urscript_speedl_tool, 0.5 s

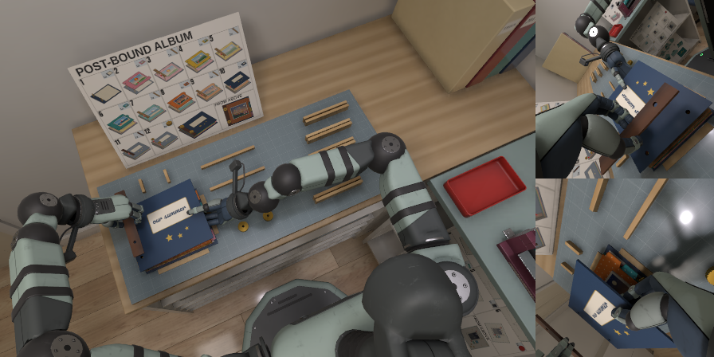R -179 866 250, -99 1 -15, 0 100 5, 0, tips 12 34 104, 17 45 106, 3 45 105, -11 46 103. L -314 819 215, -1 100 0, -91 -1 -41, 21, tips 13 -23 104, 19 -56 105, 6 -56 105, -8 -36 49. Base. Camera 952, 1 93 37, 100 -1 0

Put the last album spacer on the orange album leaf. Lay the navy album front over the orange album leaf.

speedl(in_tool([-0.002, 0.010, -0.004, 0.00, 0.00, 0.00]), a=5) # right
rq_move(253) # right
set_thumb([0.000, 0.000, 0.000]) # right
set_index([0.000, 0.000, 0.000]) # right
set_middle([0.000, 0.000, 0.000]) # right
set_ring([0.000, 0.000, 0.000]) # right
speedl(in_tool([0.000, 0.000, 0.000, 0.00, 0.00, 0.00]), a=5) # left
rq_move(237) # left
set_thumb([0.000, 0.000, 0.000]) # left
set_index([0.000, 0.000, 0.000]) # left
set_middle([0.000, 0.000, 0.000]) # left
set_ring([0.000, 0.000, 0.000]) # left
set_base([0.000, 0.000, 0.000])
